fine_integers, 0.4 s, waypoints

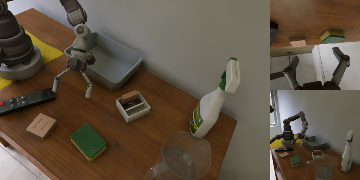R 201 -242 94, -25 -69 -68, 95 -32 -2, 86. Camera 250 -643 593, 23 61 -76, 97 -20 13
20069,-24198,9413,20448,14751,-9114,8592

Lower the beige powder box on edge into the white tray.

12568,-25868,6681,22286,12080,-10341,8593
